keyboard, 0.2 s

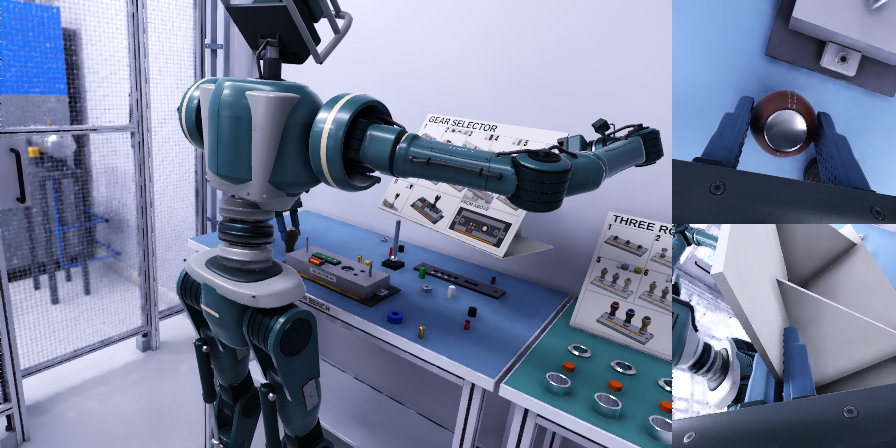R 443 164 1023, -68 37 63, 72 51 47, 3. L -101 481 1372, 26 95 -18, -57 0 -82, 49. Base. Camera 540, 2 30 95, 100 -8 0

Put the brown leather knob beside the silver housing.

R> x3 L> f2 x10
